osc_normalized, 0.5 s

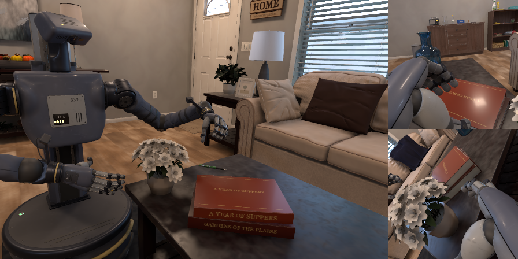R 350 67 129, -35 92 -17, 94 33 -13, 96, tips 15 -36 106, 21 129 108, 4 130 108, -13 131 104, -31 124 84. L 425 440 200, 47 -58 -66, -86 -15 -48, 53, tips 15 -9 124, 21 -76 126, 4 -77 125, -12 -77 122, -28 -80 109. Camera 1105 -159 484, -76 58 -27, 60 80 4

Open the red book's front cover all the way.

[0.000, 0.000, 0.000, 0.000, 0.000, 0.000, -1.00, 0.000, 0.000, 0.000, 0.000, 0.000, 0.000, 0.000, 0.000, 0.000, 0.000, 0.000, 0.000, 0.000, 0.000, 0.000, 0.288, 0.144, -0.126, 0.505, -0.187, -0.111, 0.21, 0.000, -0.046, -0.003, -0.003, 0.015, 0.000, 0.000, 0.007, 0.000, 0.000, 0.000, 0.000, 0.000, 0.012, 0.001]
